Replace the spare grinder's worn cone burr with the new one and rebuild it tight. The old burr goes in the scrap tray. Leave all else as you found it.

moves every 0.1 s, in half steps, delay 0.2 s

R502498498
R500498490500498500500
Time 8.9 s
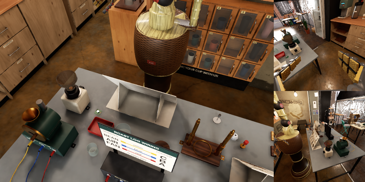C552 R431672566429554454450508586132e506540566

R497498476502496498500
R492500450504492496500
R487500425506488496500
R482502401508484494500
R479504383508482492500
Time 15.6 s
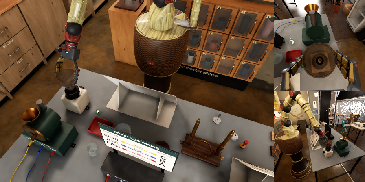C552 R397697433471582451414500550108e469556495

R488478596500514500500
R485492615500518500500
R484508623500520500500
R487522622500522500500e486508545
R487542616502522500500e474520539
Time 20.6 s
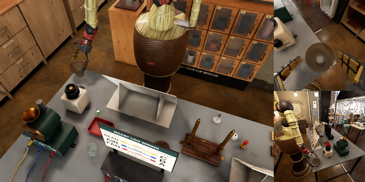C552 R391737500455583467441500581132e456581525

R509442430511492482500
R507452428511492480500
R505460440509492484500
R506472452507494488500e488476461
R508476458506494490500
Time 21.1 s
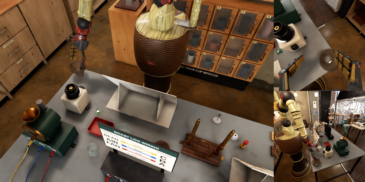C552 R395721486468590472437502578109e458563514

R508474458506494490500
R508478456506494490500
R506484452508496490500
R506486450508494490500
R508486450508494490500
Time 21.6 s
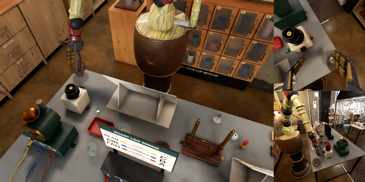C552 R395715474477594476434503575100e457557505

R508486452508496490500
R507484440510494490500
R508490414517492487500
R507492390521490483500
R507494388523492485500
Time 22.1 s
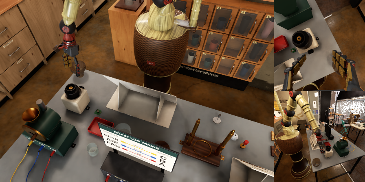C552 R397712460487598483430503572100e459558496

R508496406519492489500
R507496436512494493500
R506492462506496494500
R505492486
hold
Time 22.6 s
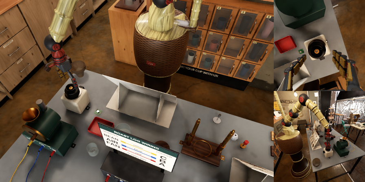C552 R398711435499600499426500567100e459568479

hold
hold
hold
hold
R502504498
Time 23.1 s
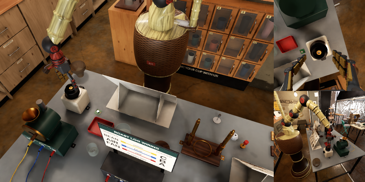C552 R398711434500600500425500566100e459569477

R502510498
R502520498
R500526496
R502534498
R504536498
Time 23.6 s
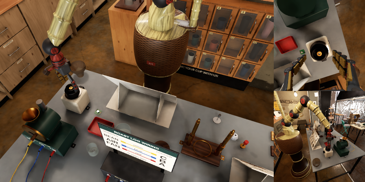C552 R398714433500600500425500566100e458571476

R504532500
R502526500
R504520502
R504512502
hold
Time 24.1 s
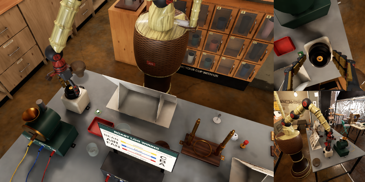C552 R397723432501600500425500566100e455577474

hold
R502496502500500502475
hold
hold
hold
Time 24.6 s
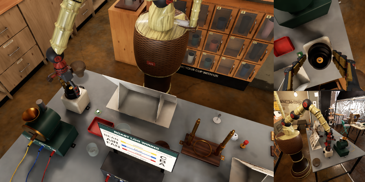C552 R397725432500600500425500566100e455578474

hold
hold
hold
hold
hold
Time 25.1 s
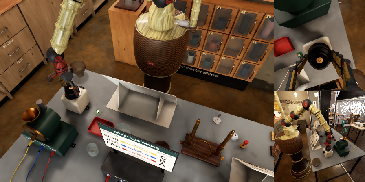C552 R397725432500600500425500566082e455578474

hold
R504496500500500500494
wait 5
R504496500498450500500
R504496500498400498500
R504496500498374498500
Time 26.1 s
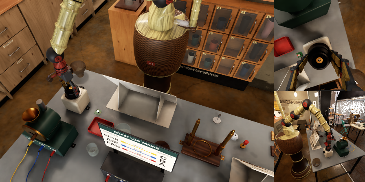C552 R397725432500600500425499566080e455578473

R504496500498372498500
R504496500498372498500
R504496500498372496500
R504496500498374496500
R504496500498374496500
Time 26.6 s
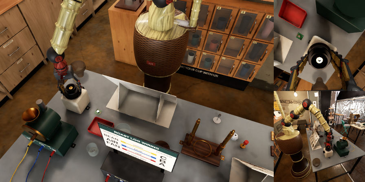C552 R397725432499600501404499473080e455578473

R504496500500372496500
R506496500500372496500
R506496500500372498500
R506496500500372498500
R506496500500372498500
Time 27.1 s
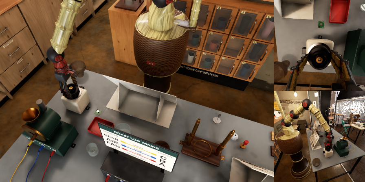C552 R397725432499600499483499402080e455578474

R506496500500374498500
R506496500500374498500
R506496500500372498500
R506496500500372498500
R506496500498372498500
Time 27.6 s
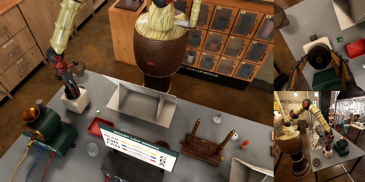C552 R397724432499600500581501441080e455578474

R506496502498372498500
R506496502498372496500
R506496502500374496500
R504496502500374498500
R504498502500372498500
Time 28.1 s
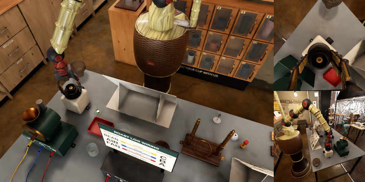C552 R397724432499600500588501548080e455577474

R504498500500372498500
R504498500502374498500
R504498500502382498500
R504498500502422498500
R504498500502468500500
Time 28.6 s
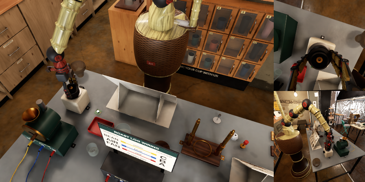C552 R397724432499600499496501600080e455578474

hold
hold
R504498500500500500510
hold
hold
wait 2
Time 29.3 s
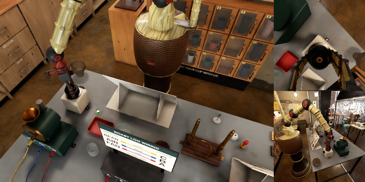C552 R397724432500600500461500592080e455578474

hold
hold
hold
R502494504500508500500
R502496502500546500500
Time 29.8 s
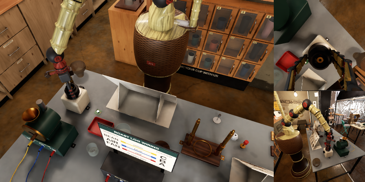C552 R398725432500600500462500592090e455578474

R502496500502588502500
R502496500502612502500
R504496500502616502500
R504496502500616502500
R502496502500616502500
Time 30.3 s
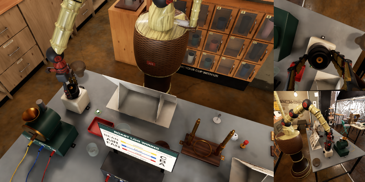C552 R397724432500600500511500599090e455578474

R502496502500616500500
R502496502502616500500
R502496502502616500500
R502496500502616502500
R504496500500616502500
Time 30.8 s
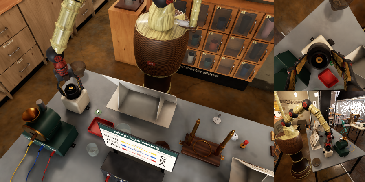C552 R397724432500600500591500542090e455578474

R504496500500616502500
R502496502500616500500
R502496502502616500500
R502496502502616500500
R504496502502616500500
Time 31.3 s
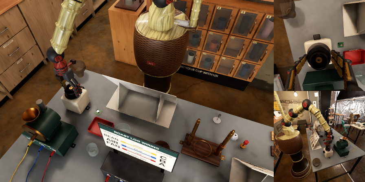C552 R397724432500600500583500444090e455578474

R504496502500616502500
R502496502500616502500
R502496500500616502500
R502496500502618500500
R504496500502616500500
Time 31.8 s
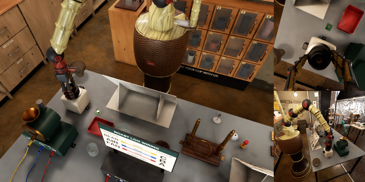C552 R397724432500600500495500400090e455578474

R504496502500608500484
R504496502500570502500
R502496502500530502500
R502496500500504500500
hold
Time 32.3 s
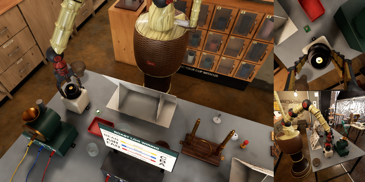C552 R397724432500600500418500443090e455579474

hold
hold
hold
R502496502500492500500
R502496502500454500500
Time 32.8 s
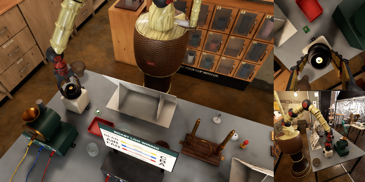C552 R397724432500600500417500445081e455579474

R502496502498412500500
R502496502498388500500
R502496502498384500500
R502496502498384500500
R502496502498384500500
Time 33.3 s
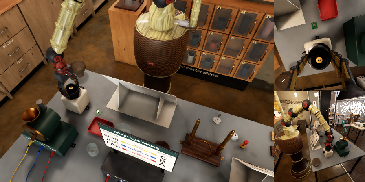C552 R397724432500600500454500411080e455579474

R502496500498382498500
R502496500498382498500
R502496500496384498500
R502496500496384498500
R502496500496384496500
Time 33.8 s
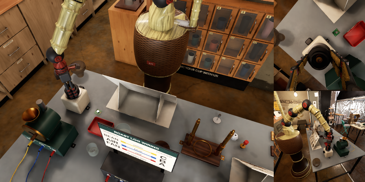C552 R397724432499600501552501415080e456579474

R502496500498384496500
R502496500498384496500
R502498500498382496500
R502498500500384496500
R502498500500384496500
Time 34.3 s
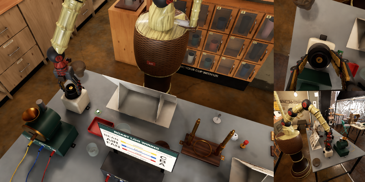C552 R397724432498600500600502500080e456578474

R504498500502384496500
R504498500502384496500
R504498500502384498500
R504498500502384498500
R504498500502382500500
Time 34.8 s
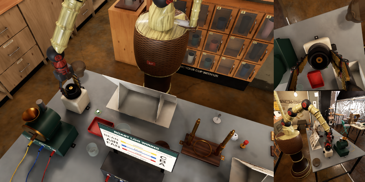C552 R397724432499600499552501586080e456579475

R504498500502390500500
R504498500502428500500
hold
hold
hold
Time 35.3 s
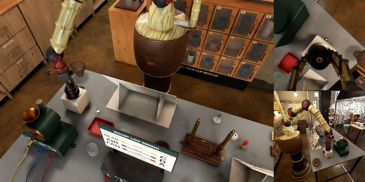C552 R397724432500600500464500593080e456579475

R504498500500500500510
hold
hold
hold
hold
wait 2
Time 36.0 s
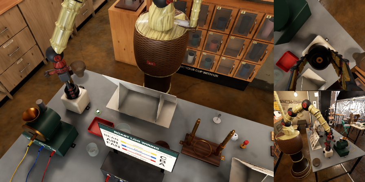C552 R397724432500600500461500592084e456579475

hold
R504494504500526502500
R502496502502568502500
R502496502502602500500
R502496500502616500500
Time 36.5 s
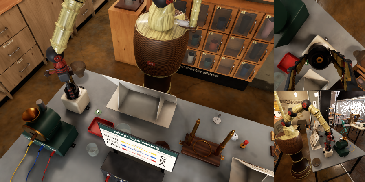C552 R397724432500600500473500596090e456579475

R502496502500618502500
R504496500500616502500
R504496502500616502500
R502494500502616500500
R502496500502616500500
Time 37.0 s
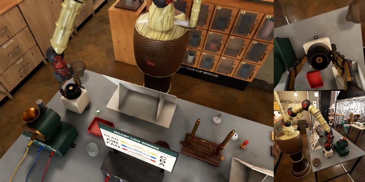C552 R397724432500600500567500574090e456579475

R502498500502616500500
R504498502502616502500
R504496502502616502500
R504494502500616502500
R504496502500616500500
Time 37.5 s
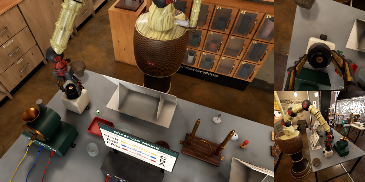C552 R397724432500600500598500481090e456580475

R502496502500616500500
R502498502502616500500
R502496502502616502500
R504496500502616502500
R504494500500616502500
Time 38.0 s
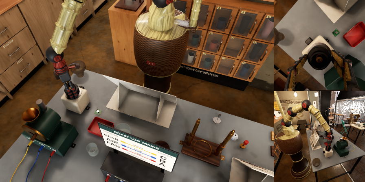C552 R397724432500600500535500406090e456580475

R504496502500616500500
R502496502500616500500
R502496502502616500500
R502496500502592502484
R504496500500548502500
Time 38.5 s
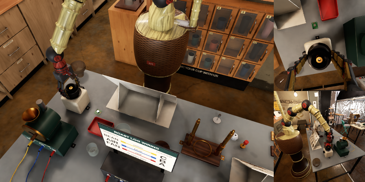C552 R397724432500600500438500421090e456580475

hold
hold
hold
hold
R502496502500500500500
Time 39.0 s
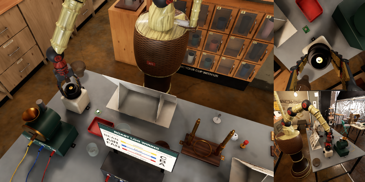C552 R397724432500600500417500445081e457579475

hold
R502496502500476500500
R502496502500432500500
R502496502500398498500
R502496502498384498500
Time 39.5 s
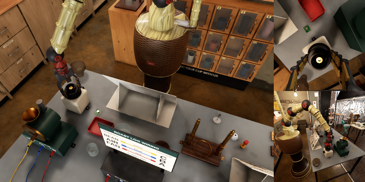C552 R397724432500600500423500436080e457579475

R502496502498382498500
R502496500500384500500
R502496500498384500500
R502496500498384500500
R502496500498382500500
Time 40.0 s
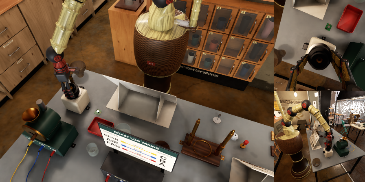C552 R397724432500600500513500401080e457580475

R502496500498384500500
R502496500498384498500
R502496500498384498500
R502496500498382496500
R502496500498384496500
